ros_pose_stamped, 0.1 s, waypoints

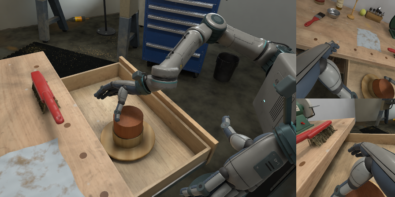R 675 86 150, 49 53 -69, 70 -71 -4, 93, tips 15 -23 116, 21 114 113, 4 116 116, -12 117 112, -29 112 90. L 408 314 290, 56 -57 -61, -45 -82 35, 93, tips 15 37 105, 21 -130 99, 4 -132 103, -13 -133 99, -32 -124 77. Camera 501 564 621, 6 -76 -65, -99 -14 7
right_pose: {position: {x: 0.6749, y: 0.0857, z: 0.1498}, orientation: {x: -0.854, y: -0.343, z: -0.355, w: 0.165}}
right_gripper: {position: 0.0931}
right_thumb: {thumb_x: 0.0147, thumb_y: -0.0235, thumb_z: 0.1156}
right_index: {index_x: 0.0213, index_y: 0.1137, index_z: 0.1132}
right_middle: {middle_x: 0.0040, middle_y: 0.1158, middle_z: 0.1165}
right_ring: {ring_x: -0.0125, ring_y: 0.1171, ring_z: 0.1124}
right_little: {little_x: -0.0287, little_y: 0.1124, little_z: 0.0902}
left_pose: {position: {x: 0.4075, y: 0.3144, z: 0.2900}, orientation: {x: 0.884, y: -0.148, z: 0.359, w: 0.260}}
left_gripper: {position: 0.0931}
left_thumb: {thumb_x: 0.0146, thumb_y: 0.0366, thumb_z: 0.1052}
left_index: {index_x: 0.0214, index_y: -0.1303, index_z: 0.0988}
left_middle: {middle_x: 0.0040, middle_y: -0.1319, middle_z: 0.1028}
left_ring: {ring_x: -0.0126, ring_y: -0.1326, ring_z: 0.0991}
left_little: {little_x: -0.0321, little_y: -0.1237, little_z: 0.0770}

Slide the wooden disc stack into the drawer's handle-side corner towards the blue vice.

right_pose: {position: {x: 0.7307, y: 0.0667, z: 0.1321}, orientation: {x: -0.844, y: -0.409, z: -0.317, w: 0.141}}
right_thumb: {thumb_x: 0.0147, thumb_y: -0.0153, thumb_z: 0.1192}
right_index: {index_x: 0.0213, index_y: 0.1040, index_z: 0.1190}
right_middle: {middle_x: 0.0040, middle_y: 0.1073, middle_z: 0.1222}
right_ring: {ring_x: -0.0124, ring_y: 0.1074, ring_z: 0.1180}
right_little: {little_x: -0.0284, little_y: 0.1029, little_z: 0.0977}
left_pose: {position: {x: 0.4080, y: 0.3140, z: 0.2899}, orientation: {x: 0.884, y: -0.148, z: 0.359, w: 0.260}}
left_thumb: {thumb_x: 0.0149, thumb_y: 0.0369, thumb_z: 0.1046}
left_index: {index_x: 0.0213, index_y: -0.1308, index_z: 0.0990}
left_middle: {middle_x: 0.0041, middle_y: -0.1315, middle_z: 0.1034}
left_ring: {ring_x: -0.0126, ring_y: -0.1319, ring_z: 0.0993}
left_little: {little_x: -0.0320, little_y: -0.1241, little_z: 0.0771}
